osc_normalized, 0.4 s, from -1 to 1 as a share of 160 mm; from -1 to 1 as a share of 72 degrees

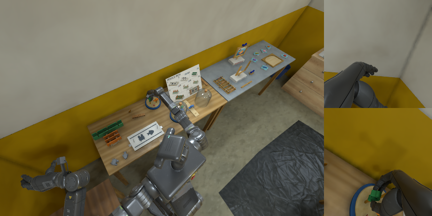R 658 -362 912, 1 10 -99, 99 -15 0, 22, tips 15 27 124, 24 64 125, 7 65 125, -10 42 58, -22 41 53. L 387 492 1385, 86 10 -50, -3 -97 -25, 96, tips 15 12 123, 21 -106 124, 4 -106 125, -13 -107 122, -28 -104 102. Base. Camera -91 214 2139, 40 -40 -83, -68 -74 3

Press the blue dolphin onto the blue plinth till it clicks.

[-0.004, -0.003, 0.047, 0.000, 0.000, 0.000, 0.52, -0.003, -0.006, 0.003, 0.000, 0.012, 0.003, -0.006, 0.009, 0.004, 0.001, -0.015, 0.024, 0.005, -0.012, 0.025, 0.000, 0.000, 0.000, 0.000, 0.000, 0.000, -1.00, 0.000, 0.000, 0.000, 0.000, 0.000, 0.000, 0.000, 0.000, 0.000, 0.000, 0.000, 0.000, 0.000, 0.000, 0.000, 0.000, 0.000, 0.000]
